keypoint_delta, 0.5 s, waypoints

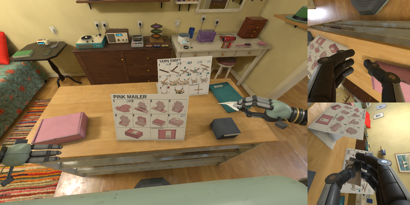R 395 407 317, -82 28 50, -15 -95 27, 0, tips 0 -5 144, 23 2 145, 0 8 147, -23 3 146. L -441 538 150, 56 79 26, -83 56 8, 21, tips 0 20 145, 23 -18 146, 0 -18 147, -23 -18 146. Base. Head -5 50. Camera 1527, 0 77 64, 100 0 0

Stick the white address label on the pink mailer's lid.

R429437558499500500499500500t500511494i500500500m500486494r500496498 L500500499496502501504497501t500501500i500501500m500500500r500500500 B500499500
